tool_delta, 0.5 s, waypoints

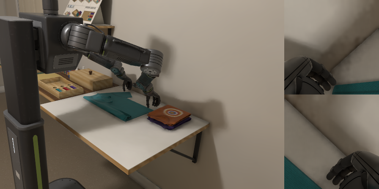R 95 570 1333, 0 100 0, 70 0 72, 36, tips 13 15 104, 18 63 105, 3 64 105, -11 64 102, -23 66 92. L -70 569 1598, 0 100 0, -70 0 -72, 36, tips 13 -15 105, 17 -64 105, 3 -63 105, -11 -64 102, -23 -66 92. Base. Camera 1385, 2 35 94, 100 -7 0

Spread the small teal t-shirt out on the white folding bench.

R499501524500500500501t500500500i500500500m500500500l500500500 L498497525500500500499t500500500i500501500m500500500l500500500 B501500500
